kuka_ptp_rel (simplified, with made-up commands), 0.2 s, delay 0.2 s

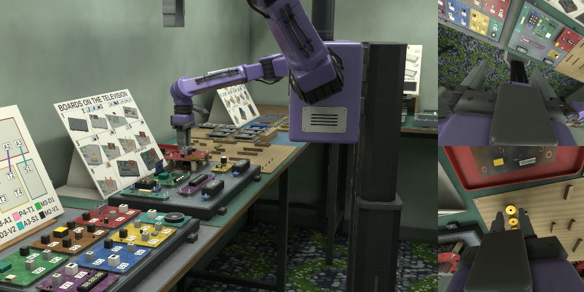R joints 77 71 89 92 -67 -92 61, 504 -418 850, 0 0 -100, -21 -98 0, 33. L joints 153 41 66 93 10 -139 102, 407 196 1287, 0 0 -100, 0 -100 0, 94. Torso joints 749. Base. Camera 133 1513 1275, 12 -97 -21, -99 -13 1

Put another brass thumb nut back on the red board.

R: PTP_REL {A1 -0.17, A2 -0.28, A3 -0.43, A4 -0.43, A5 -0.30, A6 0.75, A7 -0.61}
L: PTP_REL {A1 0.06, A2 0.07, A3 0.00, A4 0.08, A5 0.02, A6 -0.01, A7 0.03}
